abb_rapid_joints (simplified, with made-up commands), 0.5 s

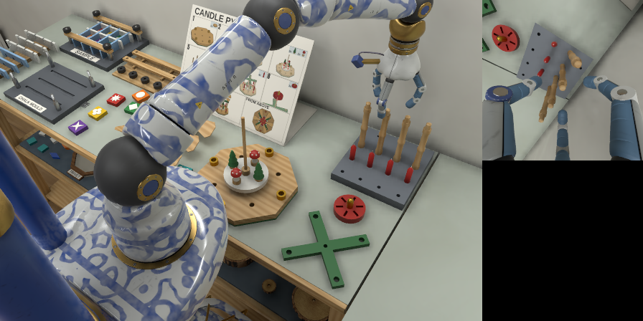R joints 9 62 -26 49 25 73 -29, 652 -205 197, 0 1 -100, 100 0 0, 74, tips 0 -45 147, 39 23 147, -39 22 146. Torso joints 583. Base. Camera -183 -447 879, 52 46 -72, 60 -80 -8
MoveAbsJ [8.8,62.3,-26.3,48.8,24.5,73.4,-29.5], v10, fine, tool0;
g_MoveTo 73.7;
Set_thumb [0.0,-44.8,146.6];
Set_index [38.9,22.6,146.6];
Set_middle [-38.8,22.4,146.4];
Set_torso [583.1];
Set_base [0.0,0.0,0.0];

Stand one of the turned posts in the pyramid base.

MoveAbsJ [8.5,67.2,-24.7,52.1,24.9,65.1,-29.9], v150, fine, tool0;
g_MoveTo 29.6;
Set_thumb [0.0,-21.0,146.7];
Set_index [18.5,11.0,146.7];
Set_middle [-19.4,10.9,146.5];
